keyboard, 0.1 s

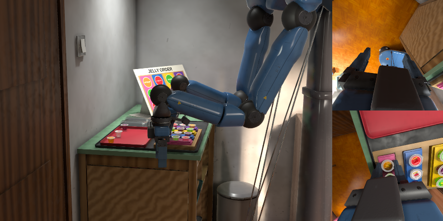R 4 465 1834, -24 97 5, 19 0 98, 35. L -15 466 1494, 0 100 0, -10 0 99, 94. Base. Camera 524, 0 19 98, 100 -1 0

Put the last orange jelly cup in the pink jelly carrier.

R> z12
